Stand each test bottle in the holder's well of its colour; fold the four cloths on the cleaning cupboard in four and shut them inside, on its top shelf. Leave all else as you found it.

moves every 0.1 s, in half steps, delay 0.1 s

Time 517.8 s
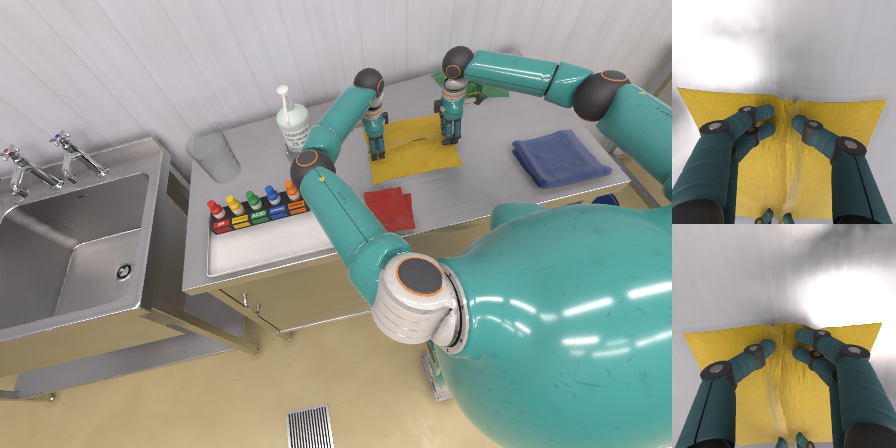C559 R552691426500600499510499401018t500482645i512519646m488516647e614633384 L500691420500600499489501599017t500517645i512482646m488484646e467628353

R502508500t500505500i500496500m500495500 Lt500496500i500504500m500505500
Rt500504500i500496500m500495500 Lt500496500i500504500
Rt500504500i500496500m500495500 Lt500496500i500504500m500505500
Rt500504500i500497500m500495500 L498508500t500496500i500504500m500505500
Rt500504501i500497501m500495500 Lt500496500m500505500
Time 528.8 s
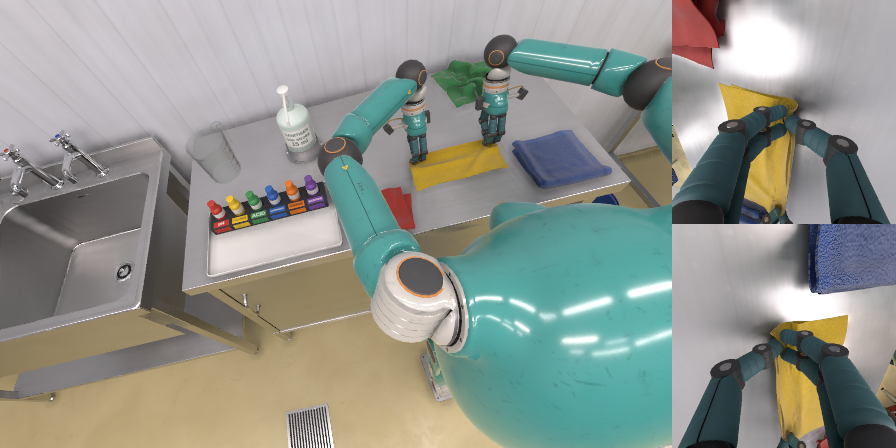C559 R579688415504597475517475405000t500491645i512503646m488503646e636631384 L528688406505597476483525595000t500510645i512495647m488496646e481629359

hold
R500500502t500524486i500481490 L498500502t500475486m500518490
R501498504502500500500t500515491i500491494m500491494 L499498504t500484491i500511493m500509494
R499498506t500497498i500508499m500509499 L499498504502500502500t500502498i500493498m500492499
R499498506504500499500t500484500i500520500m500520500 L499498504t500515501i500481500m500480501
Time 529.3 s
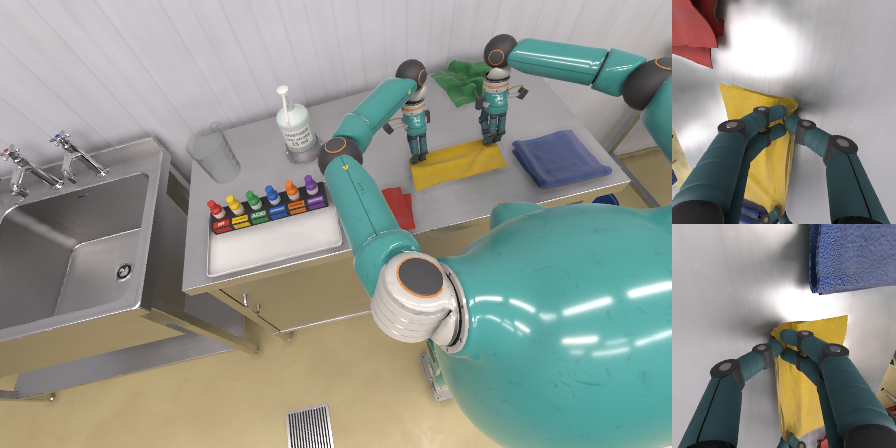C559 R579688416504597475517475405000t500491645i512504646m488503646e636631384 L528688406505597476483525595000t500509645i512494646m488496646e481629359

R499498504t500481501i500522501m500523501 L499498504t500519501i500479500m500478501
R499498504502500502500t500485502e502490500 L499498504502500502500i500483501
R499498504502500502500t500494501i500508501m500508501 L499500506t500507500i500493500m500493500
R499496506i500502500 L499498506502500500500t500501500
R499500504502502502500 L501500504502500500500
